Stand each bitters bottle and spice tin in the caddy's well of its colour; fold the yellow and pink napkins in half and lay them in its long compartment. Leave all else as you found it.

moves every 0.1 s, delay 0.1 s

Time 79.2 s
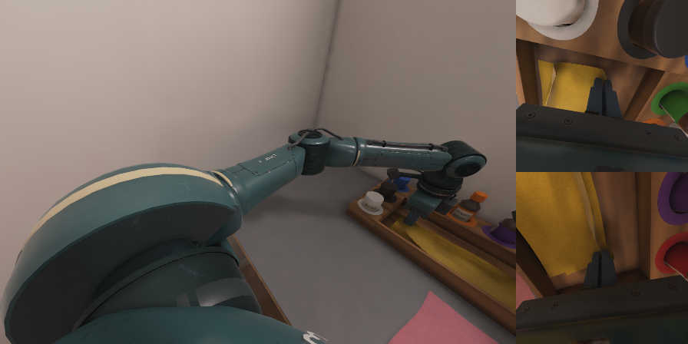C536 R640604286510599507583487555002e609538213 L611603330511599508583486555003e529548333

R511500508 L511502508
hold
R500500500 L501500500
hold
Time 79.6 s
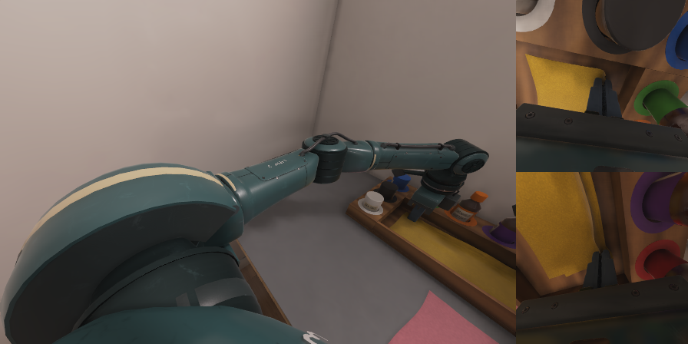C536 R645604290511599507583487555002e606541219 L616604334512599508583486555003e534549327

hold
R502497502500500500513 L502497502500500500512
R505493503 L504493503
R506489505 L506489504
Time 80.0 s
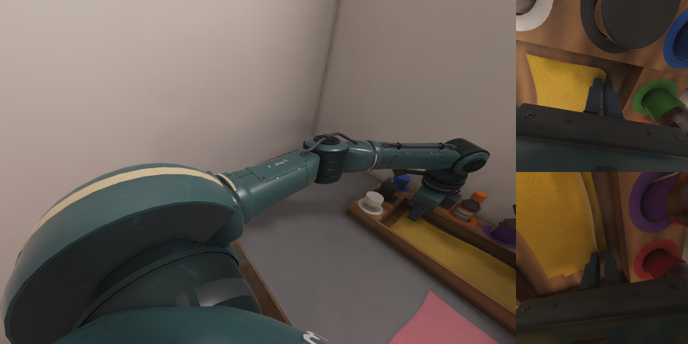C536 R645603290511599507583487555013e606541220 L616603334512599508583486555010e534548326

R506486505 L507487503
R506482504 L507483504
R504478502 L505478502
R498469497 L498469498
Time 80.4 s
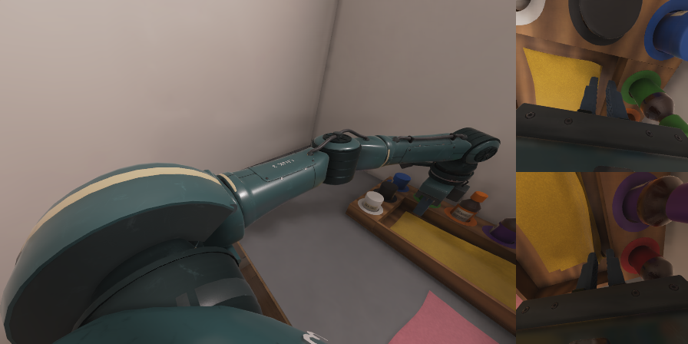C536 R648597292511599507583487555015e603539224 L619597336512599508582486555015e537545322

R491464491 L491463491
R483471480 L482471482e481486524
R476484471 L475483472
R472494464e516483449 L470494466
